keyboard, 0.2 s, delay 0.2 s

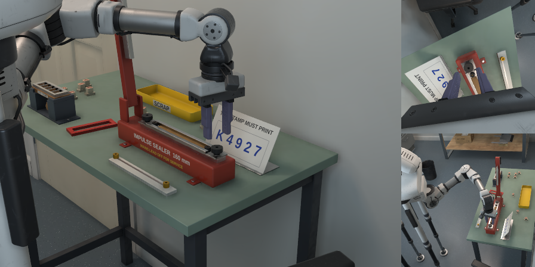R 33 490 1129, 1 100 -1, -85 1 -53, 37. Base. Camera 609, 0 40 92, 100 1 0

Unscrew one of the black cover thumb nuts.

> f8 s1
